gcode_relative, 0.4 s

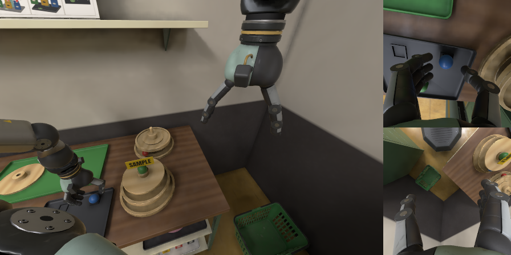R 409 48 438, 0 0 -100, 0 100 0, 126, tips 0 -75 145, 23 74 147, 0 74 147, -23 74 147. L 222 527 59, 1 1 -100, 70 -72 0, 57, tips 0 38 145, 23 -37 147, 0 -37 147, -23 -37 146. Base. Camera 132 39 607, 73 33 -60, 41 -91 0

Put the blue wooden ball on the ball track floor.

T1 G91 G1 X0.3 Y0.4 Z-0.1
T2 G91 G1 X-1.2 Y-0.2 Z-24.4 A0.0 B0.0 C0.0 S47.7
T2 M100 (thumb) 0.0 2.9 0.8
T2 M100 (index) 0.0 0.2 0.0
T2 M100 (middle) 0.0 0.1 0.0
T2 M100 (ring) 0.0 -0.9 0.0
